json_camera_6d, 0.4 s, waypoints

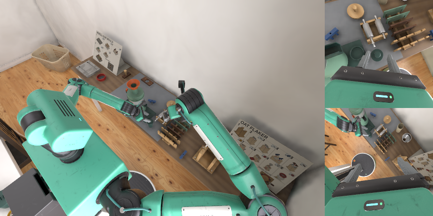R 69 31 736, -9 25 96, 95 -25 16, 110. L -107 71 1213, 56 34 76, 28 78 -56, 52. Base. Camera 1158, -1 -58 -81
{"right": {"position": [0.069, 0.031, 0.736], "rotation": [-0.283, -0.935, 0.212, 0.954, -0.253, 0.159], "gripper": 0.110}, "left": {"position": [-0.107, 0.071, 1.213], "rotation": [0.784, -0.519, -0.341, 0.276, 0.783, -0.558], "gripper": 0.052}, "base": [0.000, 0.000, 0.000]}

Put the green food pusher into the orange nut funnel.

{"right": {"position": [0.069, 0.031, 0.736], "rotation": [-0.283, -0.936, 0.211, 0.954, -0.253, 0.159], "gripper": 0.110}, "left": {"position": [-0.109, 0.073, 1.222], "rotation": [0.783, -0.520, -0.341, 0.277, 0.783, -0.557], "gripper": 0.052}, "base": [0.000, 0.000, 0.000]}
